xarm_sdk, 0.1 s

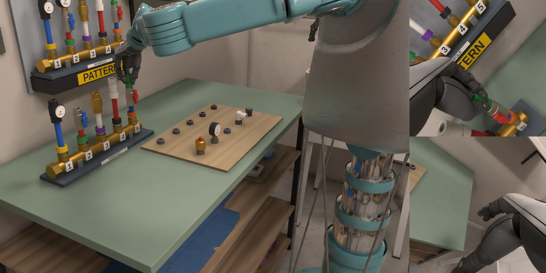R 376 -294 261, 0 0 -100, 100 0 0, 96, tips 15 -12 123, 21 106 124, 4 106 125. L 614 360 194, 7 2 -100, -98 -20 -7, 4, tips 15 -36 124, 21 -54 125, 3 -55 124. Base. Camera -410 901 529, 70 -57 -42, -64 -77 -1
right.set_servo_cartesian([375.5, -293.8, 260.5, 179.9, -0.1, 90.0])
right.set_gripper_position(850)
right.move_thumb(15.0, -12.0, 123.1)
right.move_index(21.2, 105.6, 124.3)
right.move_middle(4.0, 106.3, 125.3)
left.set_servo_cartesian([613.7, 359.8, 193.9, -175.9, 0.2, -78.5])
left.set_gripper_position(33)
left.move_thumb(15.4, -35.8, 123.7)
left.move_index(21.5, -54.2, 125.0)
left.move_middle(3.4, -55.0, 123.9)
base.move(0.0, 0.0, 0.0)

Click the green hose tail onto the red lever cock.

right.set_servo_cartesian([378.0, -292.5, 260.5, 180.0, 0.0, 90.0])
left.set_servo_cartesian([615.5, 360.6, 191.9, -175.9, 0.2, -78.5])
left.set_gripper_position(0)
left.move_thumb(17.2, -49.4, 119.2)
left.move_index(20.5, -45.4, 121.6)
left.move_middle(4.1, -51.3, 123.3)
base.move(-0.2, -0.1, 0.0)
